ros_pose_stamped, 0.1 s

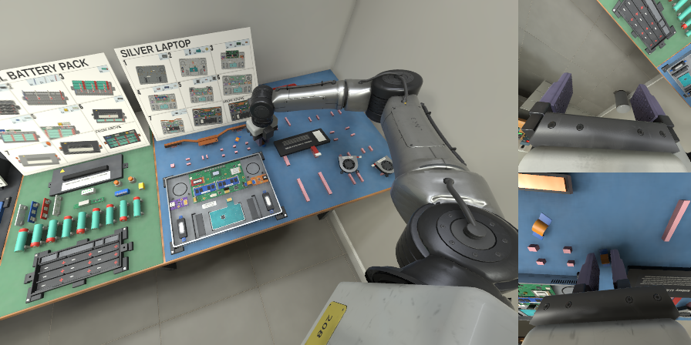R 500 -391 23, 1 0 -100, -27 -96 -1, 22. L 511 403 334, 0 0 -100, 0 -100 0, 94. Base. Head -48 62. Camera 203 -48 611, 31 -35 -88, -74 -67 0
right_pose: {position: {x: 0.4996, y: -0.3912, z: 0.0225}, orientation: {x: -0.991, y: 0.134, z: -0.003, w: 0.002}}
right_gripper: {position: 0.0216}
left_pose: {position: {x: 0.5110, y: 0.4030, z: 0.3339}, orientation: {x: 1.000, y: 0.000, z: 0.000, w: 0.000}}
left_gripper: {position: 0.0940}
base: {forward: 0.0000, left: 0.0000, turn_left: 0.000}
head: {pan: -0.838, tilt: 1.081}

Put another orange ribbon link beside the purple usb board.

right_pose: {position: {x: 0.4996, y: -0.3912, z: 0.0165}, orientation: {x: -0.991, y: 0.134, z: -0.004, w: 0.002}}
left_pose: {position: {x: 0.5113, y: 0.4032, z: 0.3338}, orientation: {x: 1.000, y: 0.000, z: 0.000, w: 0.001}}
base: {forward: 0.0000, left: 0.0001, turn_left: 0.000}
head: {pan: -0.837, tilt: 1.081}
